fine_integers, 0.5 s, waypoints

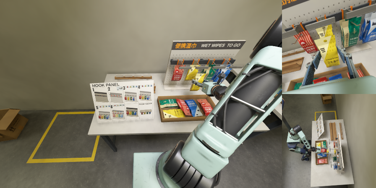R 555 -305 215, 90 0 -44, 0 -100 0, 66. Base. Camera -2 134 715, 66 -1 -75, -2 -100 0
55518,-30470,21490,-26641,22,-16648,6572,0,0,0

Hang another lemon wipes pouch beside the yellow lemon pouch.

57754,-30419,22319,-26633,-52,-16802,6465,2,-1,0
